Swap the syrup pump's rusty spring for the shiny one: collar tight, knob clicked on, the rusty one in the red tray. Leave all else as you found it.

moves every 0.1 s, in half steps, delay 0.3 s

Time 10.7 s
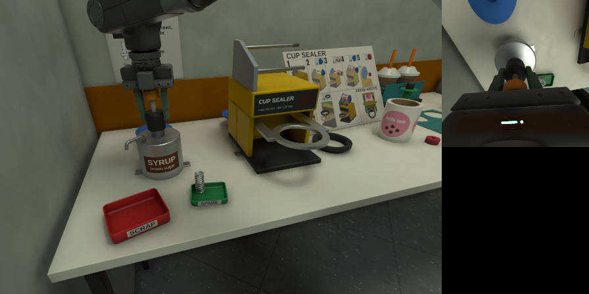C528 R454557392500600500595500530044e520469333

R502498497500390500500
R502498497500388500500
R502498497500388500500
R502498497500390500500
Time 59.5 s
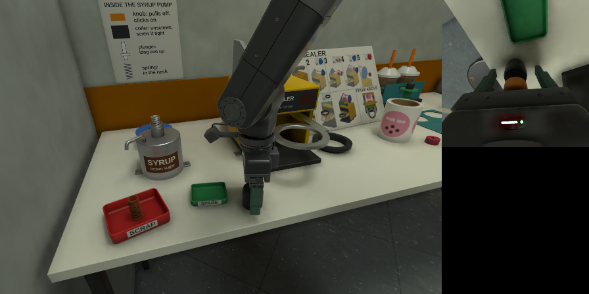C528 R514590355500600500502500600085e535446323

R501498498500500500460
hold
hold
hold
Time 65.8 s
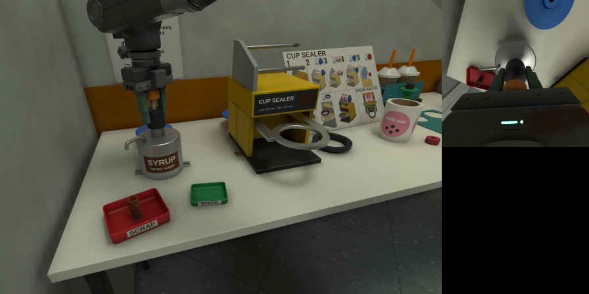C528 R454556392500600500564500577044e520469333

R502500497500606500500
R502500497500604500500
R502500497500604500500
R502500497500606500500
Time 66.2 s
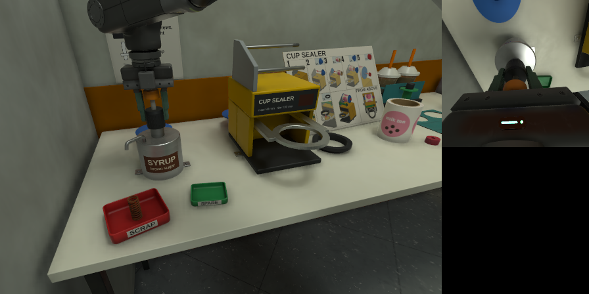C528 R454556392500600500600500507044e520469333

R502500497500606500500
R502500497500606500500
R502500497500606500500
R501500498500604500500
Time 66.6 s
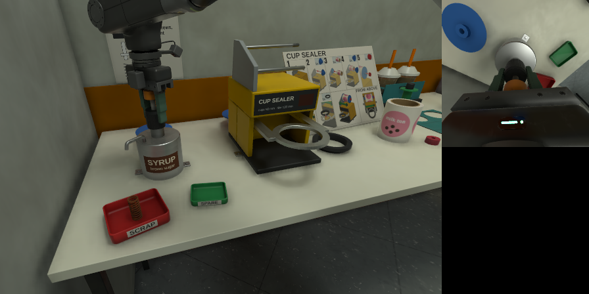C528 R455557392500600500574500433044e520469333

R501500498500604500500
R501500498500598500500
R501500498500560500500
R501500498500520500500
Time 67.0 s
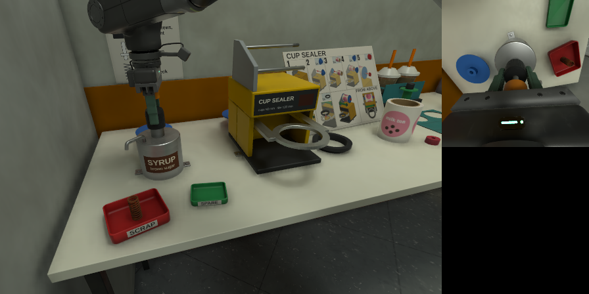C528 R455557392500600500494500400044e520469333

hold
hold
R501498498500500500511
R501498498500490500500
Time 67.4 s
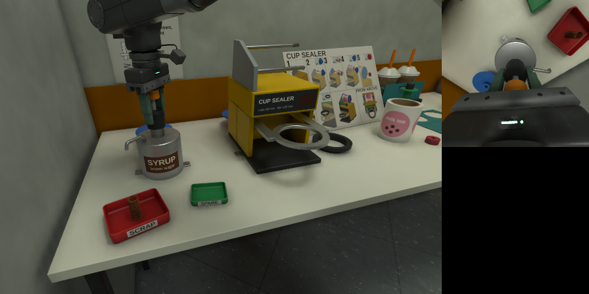C528 R455557392500600500467500405044e520469333

R501498498500452500500
R501498498500412500500
R501498498500394500500
R503498499500392500500
R503498499500392500500
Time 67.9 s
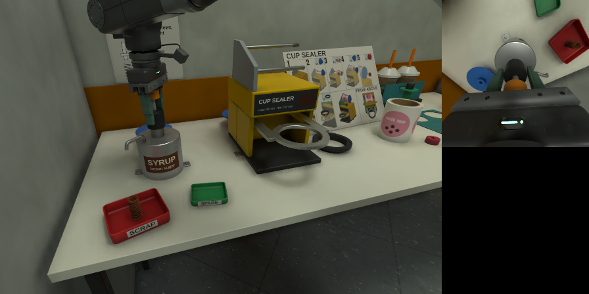C528 R455557392500600500492500400055e520469333

R503498499500392500500
R501498498500390500500
R501498498500390500500
R503498499500392500500
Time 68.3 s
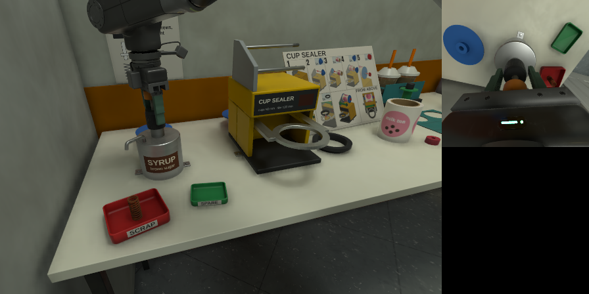C528 R455557392500600500575500434055e520469333

R503498499500392500500
R503498499500390500500
R501498498500390500500
R501498498500392500500
